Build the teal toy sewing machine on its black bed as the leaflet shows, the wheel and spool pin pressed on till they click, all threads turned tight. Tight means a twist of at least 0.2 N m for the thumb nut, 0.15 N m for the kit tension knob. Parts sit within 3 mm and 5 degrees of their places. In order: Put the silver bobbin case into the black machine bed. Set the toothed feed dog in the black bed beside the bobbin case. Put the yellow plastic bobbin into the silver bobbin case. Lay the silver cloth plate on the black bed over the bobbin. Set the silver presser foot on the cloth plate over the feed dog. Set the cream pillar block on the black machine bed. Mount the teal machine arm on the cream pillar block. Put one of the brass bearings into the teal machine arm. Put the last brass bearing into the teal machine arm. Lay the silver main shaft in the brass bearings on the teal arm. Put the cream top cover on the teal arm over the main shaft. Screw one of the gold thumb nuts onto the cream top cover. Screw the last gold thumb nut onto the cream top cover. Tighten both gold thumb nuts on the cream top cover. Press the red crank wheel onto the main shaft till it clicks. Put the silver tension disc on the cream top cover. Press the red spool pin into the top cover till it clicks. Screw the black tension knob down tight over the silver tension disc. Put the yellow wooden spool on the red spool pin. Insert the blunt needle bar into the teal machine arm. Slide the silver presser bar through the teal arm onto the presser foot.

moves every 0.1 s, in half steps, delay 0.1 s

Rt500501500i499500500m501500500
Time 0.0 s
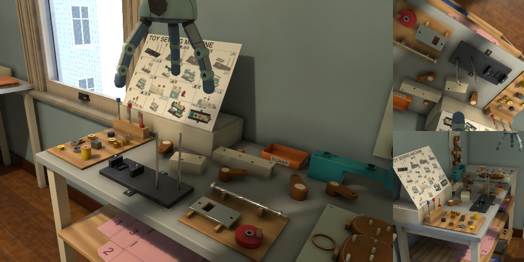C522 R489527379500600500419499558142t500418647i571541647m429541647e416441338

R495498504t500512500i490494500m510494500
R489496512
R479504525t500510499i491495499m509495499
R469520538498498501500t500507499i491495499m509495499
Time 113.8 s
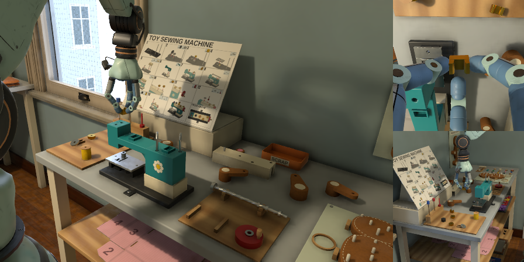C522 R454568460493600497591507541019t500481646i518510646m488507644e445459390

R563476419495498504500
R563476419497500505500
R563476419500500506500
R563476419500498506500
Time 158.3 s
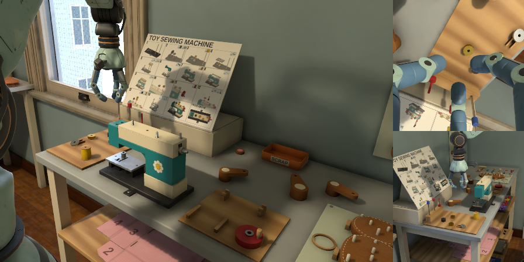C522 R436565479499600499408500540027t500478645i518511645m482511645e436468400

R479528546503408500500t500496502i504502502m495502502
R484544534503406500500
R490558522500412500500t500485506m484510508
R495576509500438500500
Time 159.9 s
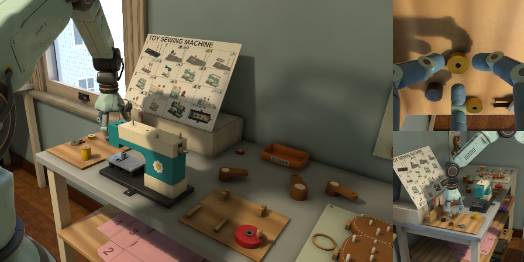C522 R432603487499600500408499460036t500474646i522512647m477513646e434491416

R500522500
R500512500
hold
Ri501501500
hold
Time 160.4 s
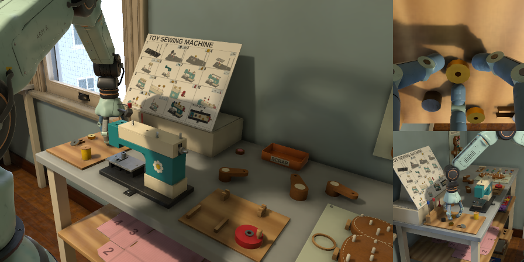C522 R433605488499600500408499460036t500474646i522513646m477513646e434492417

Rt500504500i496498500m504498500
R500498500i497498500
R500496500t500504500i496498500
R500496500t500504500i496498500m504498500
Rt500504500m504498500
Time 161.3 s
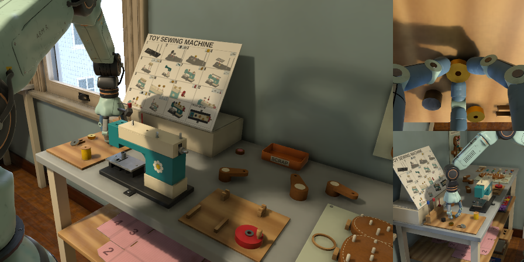C522 R433605487499600500408499460020t500482646i515509645m485509645e434492417

R500490500i478486485m523487485
R500484500m522487485
R500478500
R500476500
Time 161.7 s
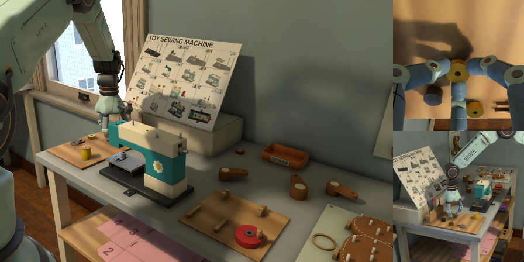C522 R433602488499600500408499460019t500482646i515509645m485509645e434490416

R499482498
hold
hold
hold
R501478502
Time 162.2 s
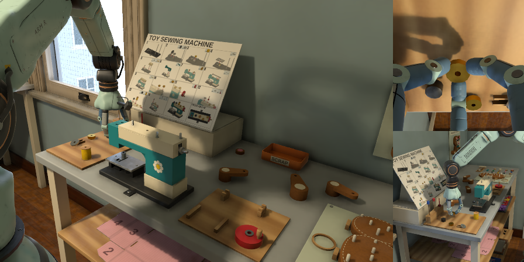C522 R432600487499600500408499460019t500482646i515509645m485509645e434488415

R501452502
R500426500
R499408498i479485486m522486486
R500402500
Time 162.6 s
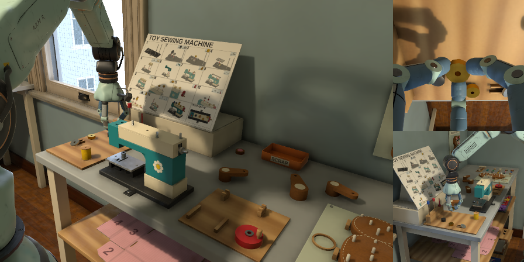C522 R432588487499600500408499460019t500482646i515509645m485509645e434481411

R502400499500498500500
R511406483500492500500
R524418464498486501500
R539442441498484501500
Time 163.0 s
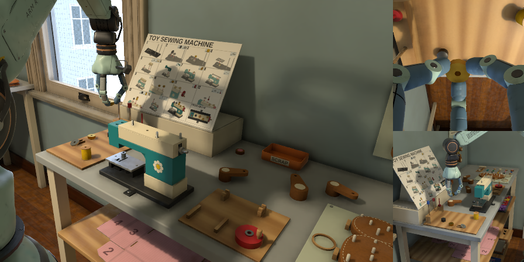C522 R434567485499600500410499456019t500482646i515509645m485509645e435470403

R551464426500484500500
R557484416500486500500
R556494414497488500500
R556500417497488500500
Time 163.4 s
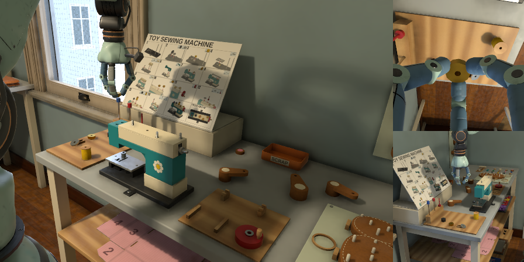C522 R445560469498600501416499446019t500482646i515509645m485509645e440458389

R557500416500488500500m521485485
R559500412500488500500
R556500414499488498500
R557500416499488498500
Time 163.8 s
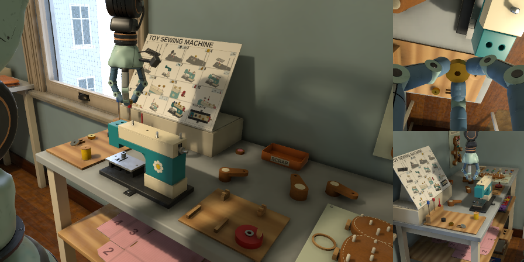C522 R457560450498600501421499439019t500482646i515509645m485508645e444450376

R557500418499488498500
R557500416499488498500t500520489i480484486
R556500414499488498500
R554498418499488498500
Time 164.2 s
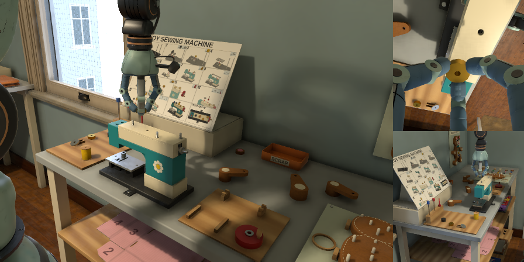C522 R470560432499600501427500432019t500482646i515508645m485508645e445445364

R549500425499490498500
R534512448499492498500
R521520469
R509516489499498498500
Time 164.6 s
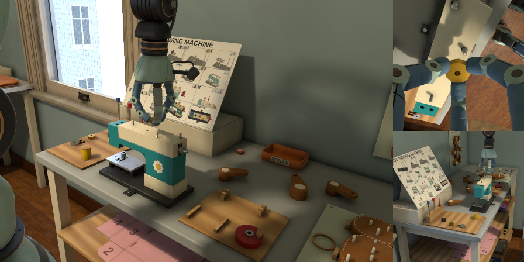C522 R479562418499600501432500427019t500481646i515508645m485508645e446443359

hold
hold
hold
R499506498
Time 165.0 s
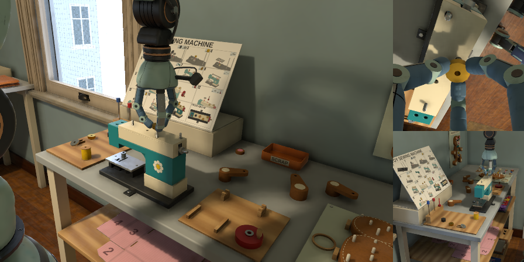C522 R480563417500600501432500427019t500481646i515508645m485508645e446444360

R499514498
R499518498
R500518500
R500512500
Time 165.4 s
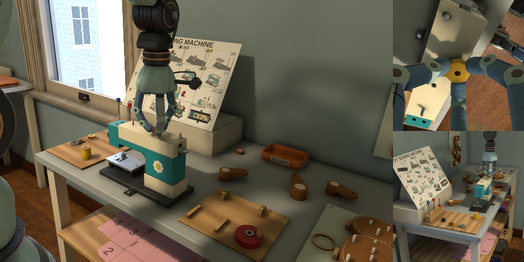C522 R480566417500600501432500427019t500482646i515508645m485508645e447444361

hold
hold
R503500500500510500500
R503500500500526500500
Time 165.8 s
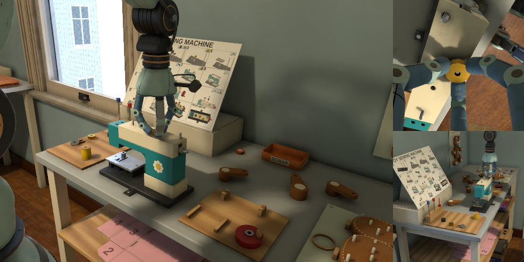C522 R479567417500600501428500430019t500482646i515508645m485509645e447445362

R501500502500562500500m520484486
R501500502501598502500
R503500500501616502500
R503500500500620500500
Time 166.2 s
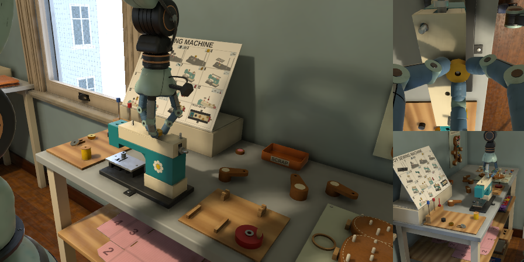C522 R479567417500600501400500495019t500482645i515508645m485509645e447445362

R503500500500622500500
R503500500501618502500
R503500500501618502500
R502502499500620503500
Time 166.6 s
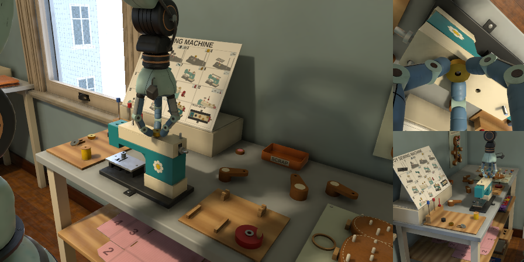C522 R480567417500600501433499574019t500482645i515508645m485509645e447445362

R502502499500620503500
R502500499501620502500
R502500499500620500500
R502502499500618500500
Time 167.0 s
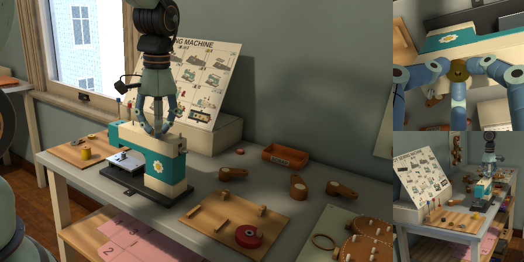C522 R480567417500600501504499600019t500482645i515509645m485509645e447445362

R502502499501618502500
R500500497501618502500
R500500497501620502500
R500502497501618502500
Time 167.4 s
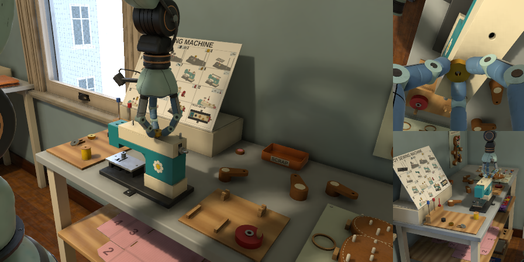C522 R480567417500600501580499560019t500482645i515508645m485509645e447445362

R500502497501620502500
R499500498498618501500
R499500498498616501500
R500502500501618502500
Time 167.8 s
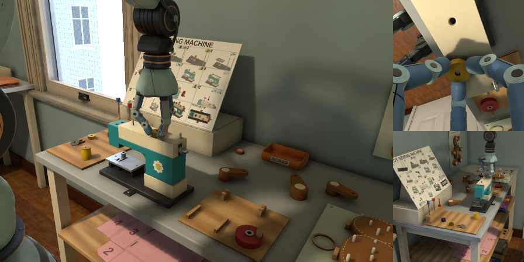C522 R480567417500600500594501466019t500482645i515508645m485509645e447445362

R499502498501620502500
R500500500500618500500
R500502500500618500500m519483486
R500502500500618500500
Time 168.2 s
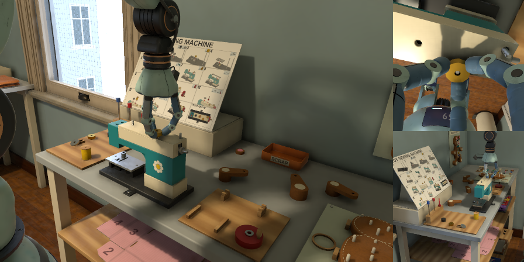C522 R480567417500600501543501409019t500481646i515508645m485508645e447445362

R500500500500618500500
R500502503500612500500
R501502502500568500500
R501500502500526500500
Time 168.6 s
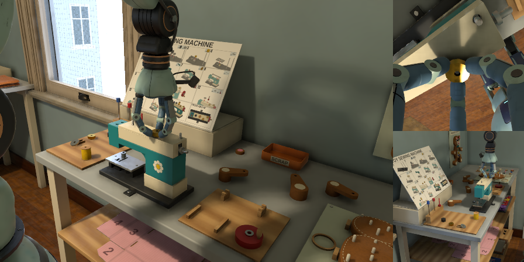C522 R479567416500600501471501404019t500481646i515508645m485508645e447445362

hold
hold
R501502502500496500500t500516492i485488490m515488490
R501502502500488500500t500506497i495496497m505496497
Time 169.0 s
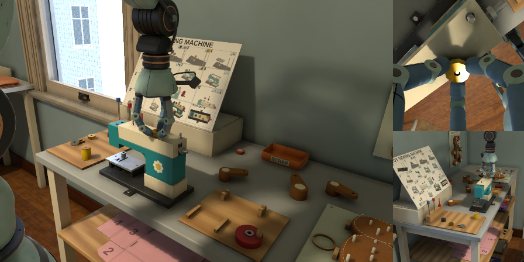C522 R479567417500600501471501404020t500481646i515508645m484508645e447445362

R501500502500450500500t500499500i501500500m499500500
R500498503500410500500t500497500i503501500m498501500
R498496501500394500500t500496500i504501500m497502500
R498496501500388500500
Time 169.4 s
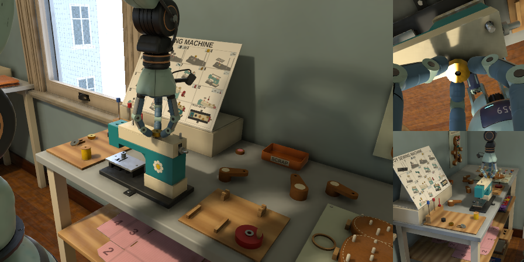C522 R479567417500600501523501403026t500478646i518511646m482509646e447445362

R500498500500386500500
R500500500500390500500t500499500i502501500m498502500
R500500500500390497500t500499501i502502501m498502501
R500500500500388497500t500499501
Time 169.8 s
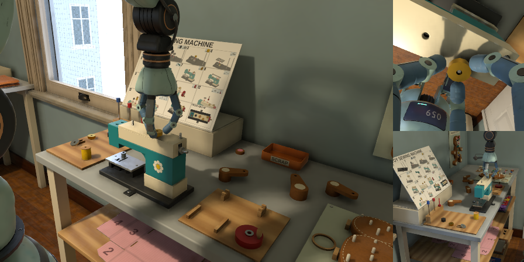C522 R479566417500600501588500452031t500476646i520511646m480511646e447444361

R500500500500388500500t500499501i502501501m498502501
R500500500500388500500t500499500
R500500500500390500500i501501500
R500500500499390498500t500499500
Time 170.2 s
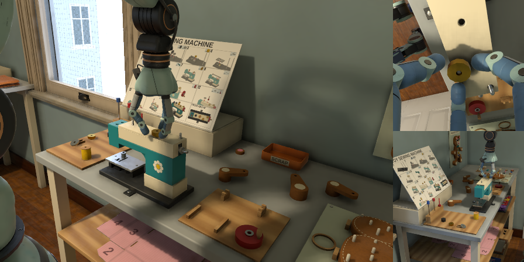C522 R479566417500600501594500534035t500475647i522512647m478513647e447444361

R500500500499390498500
R500500500500388500500
R500500500500388500500
R500500500499388498500
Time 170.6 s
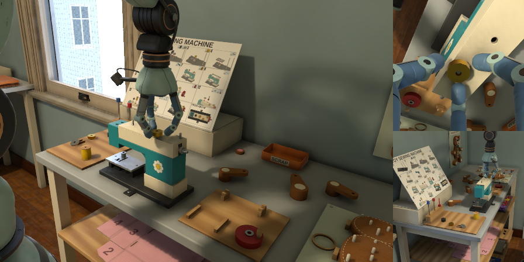C522 R479566417499600501539499592035t500474647i522513646m478513647e447444361

R500500500499388498500
R500500500500392500500
R500500500500390500500
R500500500502390499500
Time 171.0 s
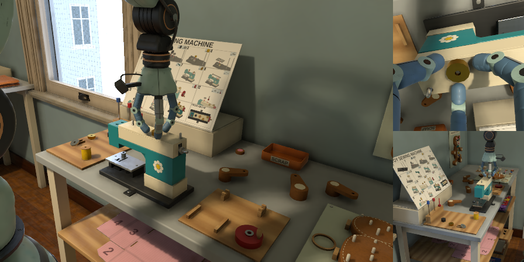C522 R479566417499600501458499591035t500474647i522513646m478513647e447444362

R500500500500390497500
R500500500499390498500
R500500500499386498500
R500500500500388500500
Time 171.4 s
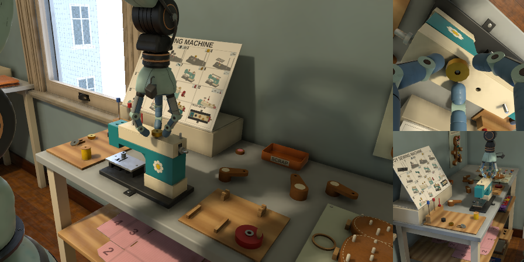C522 R479566417500600501405500531035t500474647i522513646m478513647e447444362

R500502500500388500500
R500504500499388498500
R500506500500388497500
R500506500502396499500
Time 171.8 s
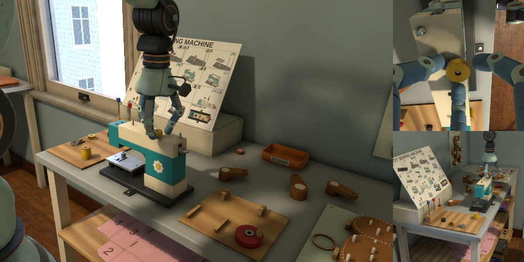C522 R479567417500600501413500450035t500474647i522513646m478513647e447445362

R500504500500434500500
R500500500500476500500
hold
R500500500
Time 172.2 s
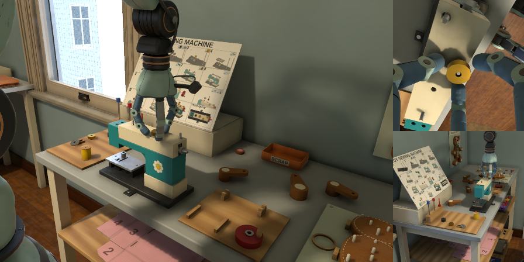C522 R479568417500600501431501427035t500474647i522513646m478513647e447445362

Rt500505500i496497500m504497500
hold
R502500499t500505500m505497500
Ri498499500m502499500
Rt500506498i493496497m508496497
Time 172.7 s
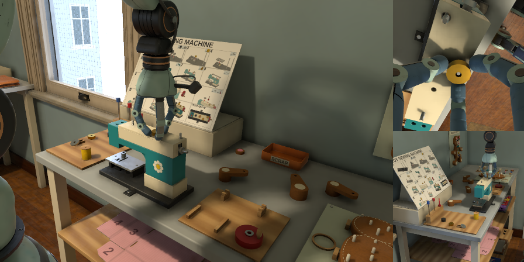C522 R480568417500600501431501427026t500479647i518510646m482510647e448445362

Rt500514494i483490491m517491491
Rt500520489i475486484m525486484
Rt500520489i475486484m524486483
Rm524486484
hold
Ri477486485
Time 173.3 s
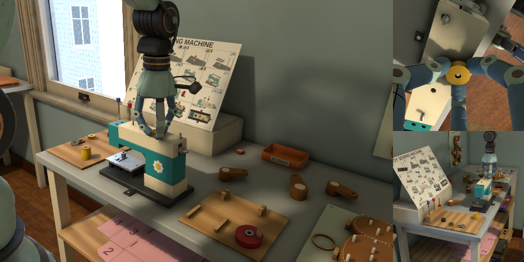C522 R480568417500600501431500427020t500482646i515509645m485509646e448445362

R500498500500506500500
R500498500500518500500
R500498500500554500500
R500498500500590500500
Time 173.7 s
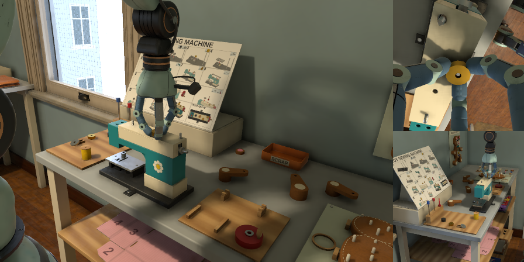C522 R480568417500600501414500450019t500482646i516509645m486510645e448445362

R500498500501606502500m522484485
R500498500501610502500
R500498500498608501500
R500498500498612501500
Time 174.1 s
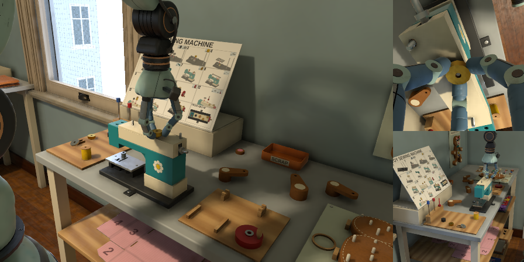C522 R479568417500600501402500518019t500482646i516509645m486510646e448445362

R500498500501612502500
R500498500501610502500
R500498500501610502500m521483484
R500498500500610500500
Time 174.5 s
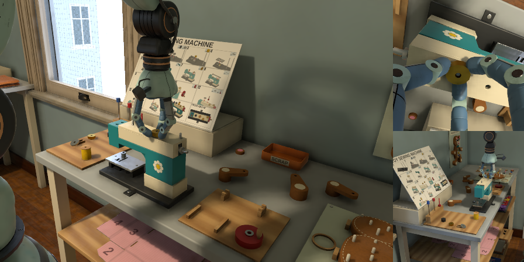C522 R480568417500600501447499585019t500482646i516509645m486509646e448445362

R499498498500612500500
R499498498501612502500
R500498500501612502500
R500498500500612503500
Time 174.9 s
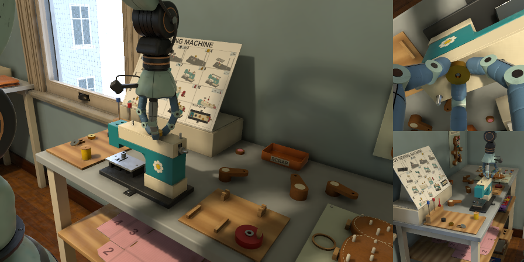C522 R480568417500600501526499596019t500482646i515509645m485509646e448445362

R499498498500612503500
R499498498500610500500
R499498498500612500500
R499498498501612502500
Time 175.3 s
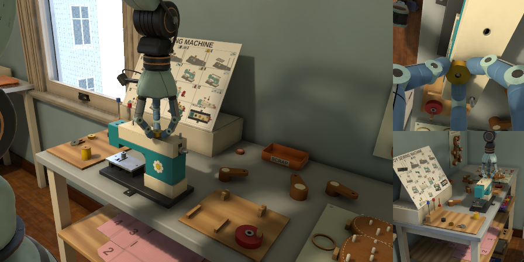C522 R480568417500600500589500545019t500482646i515509645m485509646e448445362

R500498500501610502500i477485484m521483484
R500498500500610500500
R497498500500610500500
R497498500500612500500
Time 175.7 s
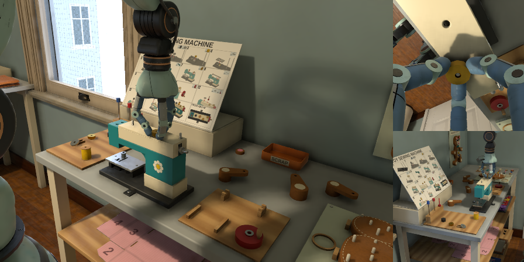C522 R480568417500600500594500466019t500482646i516509645m485509646e448445362

R500498500501612502500
R498498501501610502500
R498498501500610500500
R498498501500610500500
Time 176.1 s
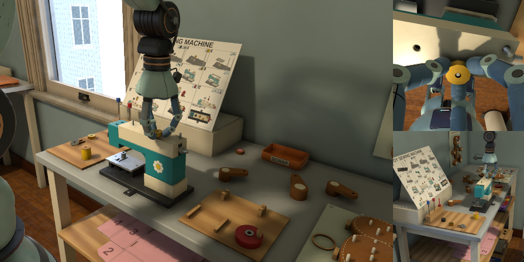C522 R480568417499600501537501407019t500482646i516509645m485509646e448445362

R498498501500610500500
R500498500500602500500
R500498500500564500500
hold
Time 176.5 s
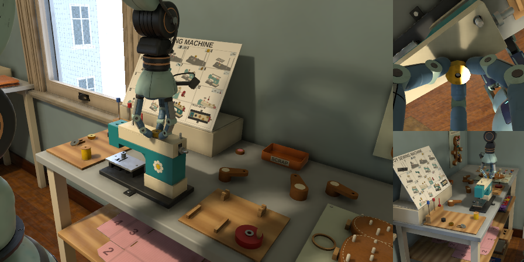C522 R480568417500600501471500404019t500482646i515509645m485509646e448445362

R500496500500504500500
hold
hold
Rm520482484
hold
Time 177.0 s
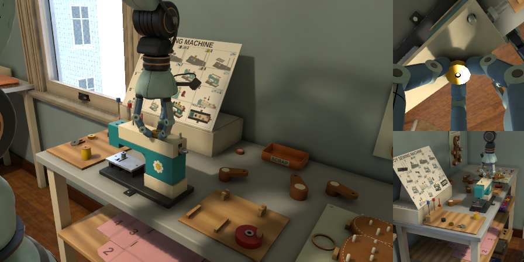C522 R480568417500600500469500405019t500482646i516509645m485509646e448445362

hold
R498494501
hold
hold
R500494500500498500500t500515492i483488489m516487489
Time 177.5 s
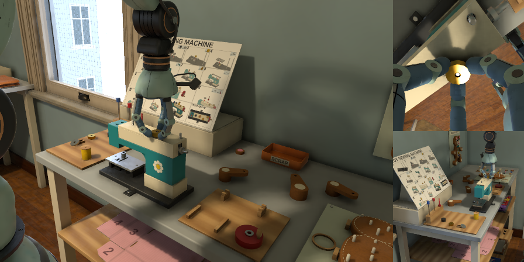C522 R480568417500600500469500405020t500482646i515509645m485508646e448445362

R501494502500488500500t500505498i494496497m506495497
R500492503502452499500t500499500i501501500m499501500
R498490501502412499500t500497500i502502500m498501500
R499490498500394500500t500495500i504502500m497502500
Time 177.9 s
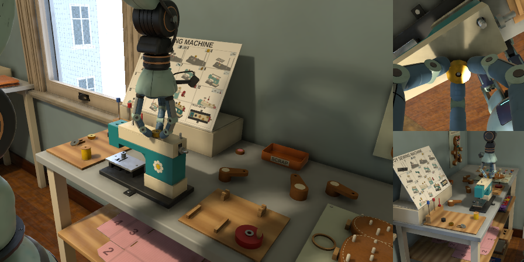C522 R480567417500600501503501400024t500480646i517510646m482509646e447444362

R499494498499388498500t500494500i505502500m495504500
R500498500499390498500t500496500
R500500500500388500500
R500500500500388500500
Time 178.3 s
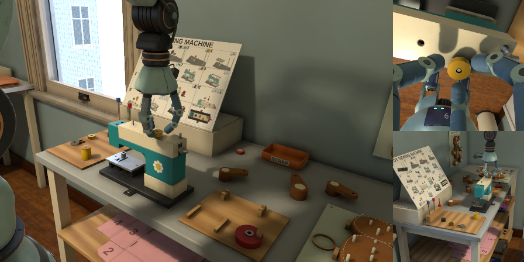C522 R479566417500600501576501435035t500474646i522512646m478513646e447444361

R502500499499388498500
R500500500499388498500
R500502500500390500500
R500500500500390500500
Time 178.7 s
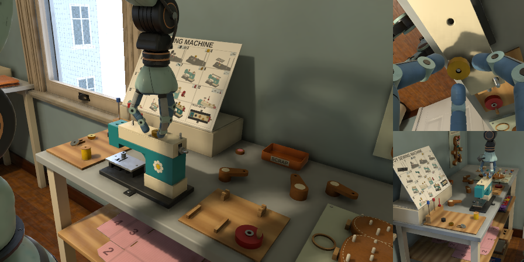C522 R480566417500600501599500512036t500474646i522512646m477513646e447444361

R500500500499388498500
R500500500499388498500
R500500500500388500500
R500500500500388500500
